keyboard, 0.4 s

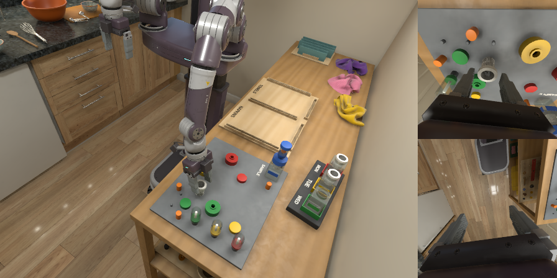R -293 445 898, 0 100 0, 85 0 -52, 94. L 48 711 509, 21 96 -18, 66 0 75, 57. Base. Camera 1641, 7 69 72, 99 -10 0

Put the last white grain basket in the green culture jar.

L> r4 x20
